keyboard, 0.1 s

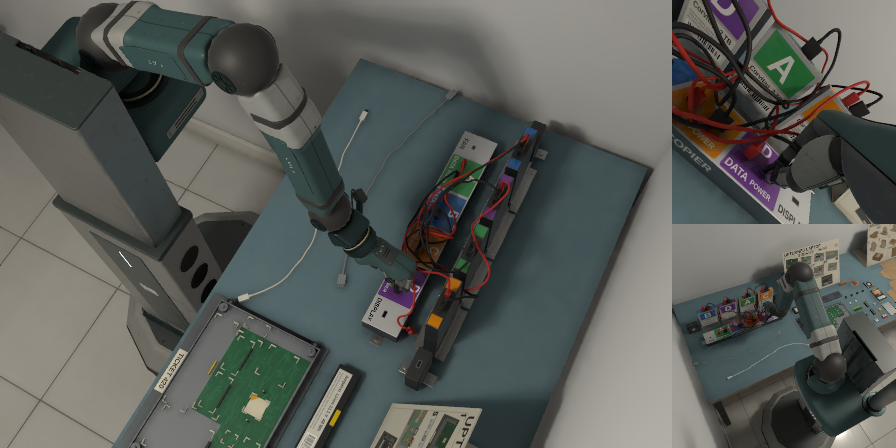R 19 1373 551, 5 99 -12, 88 -10 -47, 0, tips 16 36 126, 16 53 126, 6 45 63. Base. Camera 1431, -7 89 45, 100 7 0

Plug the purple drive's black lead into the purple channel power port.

-
